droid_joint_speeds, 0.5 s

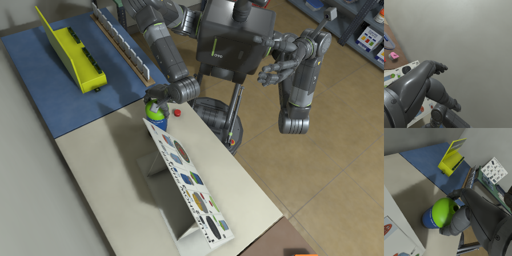R joints 144 17 -137 93 128 -101 171, 458 -205 937, 1 -1 -100, -53 -85 1, 80, tips 9 1 124, 25 95 125, 7 97 124, -10 42 56, -22 42 51. L joints 85 12 -8 123 44 -90 113, 465 67 1297, 28 -96 9, -96 -28 -2, 96, tips 15 12 123, 21 -106 124, 4 -106 125, -13 -107 122, -28 -104 102. Torso joints 171. Base. Camera 1007 -27 1723, -54 -4 -84, -24 96 11

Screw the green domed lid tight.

[0.03, 0.01, 0.02, -0.01, 0.01, -0.04, -0.01, 0.10, -0.008, -0.052, 0.000, 0.004, 0.029, -0.003, 0.000, 0.032, 0.000, 0.000, 0.000, 0.000, 0.000, 0.000, 0.000, 0.00, 0.00, 0.00, 0.01, 0.00, -0.01, 0.01, 0.00, 0.000, 0.000, 0.000, 0.000, 0.000, 0.000, 0.000, 0.000, 0.000, 0.000, 0.000, 0.000, 0.000, 0.000, 0.000, 0.001, 0.000, 0.000, 0.000]
